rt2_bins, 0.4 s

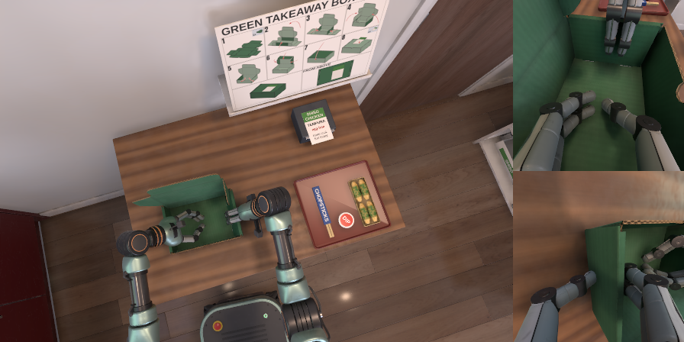R 587 -100 31, -2 48 -88, -4 88 48, 16, tips 0 -10 139, 12 23 146, -12 23 146. L 594 26 26, 15 -70 -70, -98 -18 -3, 8, tips 0 13 145, 12 -12 147, -12 -12 146. Base. Camera 491 -146 1147, 21 -4 -98, -20 -98 0

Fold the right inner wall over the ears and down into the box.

0 127 128 129 128 128 128 253 128 124 130 128 133 130 128 133 131 128 128 128 128 128 128 234 128 128 128 128 128 128 128 128 128 128 128 128
